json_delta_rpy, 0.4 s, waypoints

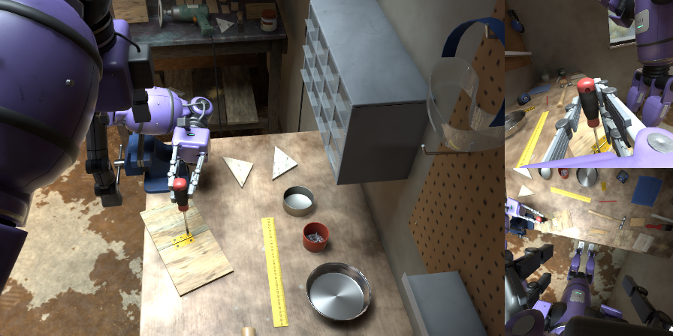R 411 5 624, 0 0 -100, 0 -100 0, 128. L 448 341 178, -20 -97 -12, -98 20 4, 30. Camera 526 -418 1042, 8 68 -73, 99 -11 0

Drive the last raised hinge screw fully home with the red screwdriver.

{"right": {"position": {"x": 2.6, "y": 0.7, "z": -0.7}, "rotation": {"roll": 0.0, "pitch": 0.1, "yaw": 0.0}}, "left": {"position": {"x": -1.6, "y": 2.7, "z": 4.0}, "rotation": {"roll": -1.2, "pitch": 0.3, "yaw": 11.5}, "grip": 0.00}}
